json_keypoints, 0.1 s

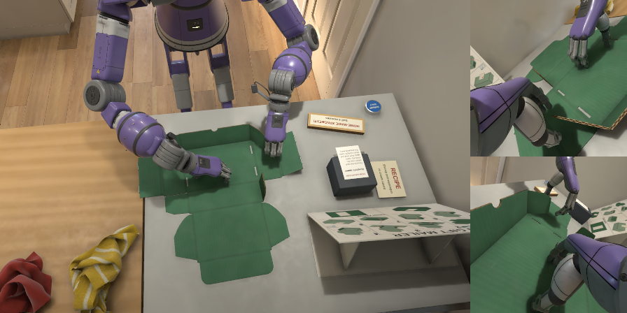R 505 -41 17, 1 1 -100, 10 100 1, 74, tips 16 1 124, 21 90 125, 4 89 125, -13 92 122. L 451 170 52, 1 0 -100, -95 30 -1, 45, tips 16 -16 125, 21 -76 125, 4 -77 125, -12 -78 122. Base. Camera 963 -50 1030, -45 9 -89, 21 98 -1
{"right": {"points": [504.5, -42.0, 136.6, 500.9, -87.7, 16.2, 510.0, 5.4, 16.9], "thumb": [16.3, 0.7, 124.4], "index": [20.5, 89.7, 125.4], "middle": [3.7, 88.7, 124.7], "ring": [-12.6, 92.1, 121.6]}, "left": {"points": [449.8, 169.7, 171.6, 419.3, 179.7, 51.4, 481.7, 160.1, 51.7], "thumb": [15.7, -16.2, 124.5], "index": [20.7, -76.4, 125.1], "middle": [3.9, -76.8, 125.3], "ring": [-12.2, -77.6, 122.0]}, "base": [0.0, 0.0, 0.000]}

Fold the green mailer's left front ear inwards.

{"right": {"points": [501.9, -43.9, 117.5, 497.8, -89.4, -2.7, 506.2, 2.2, -2.4], "thumb": [15.2, 3.7, 124.4], "index": [20.5, 90.7, 125.4], "middle": [3.6, 90.9, 125.2], "ring": [-12.6, 92.3, 121.6]}, "left": {"points": [426.2, 198.5, 173.6, 395.0, 207.0, 53.5, 457.4, 188.7, 53.6], "thumb": [16.0, -16.4, 124.5], "index": [20.7, -76.1, 125.3], "middle": [3.9, -77.0, 125.3], "ring": [-12.2, -77.7, 122.0]}}
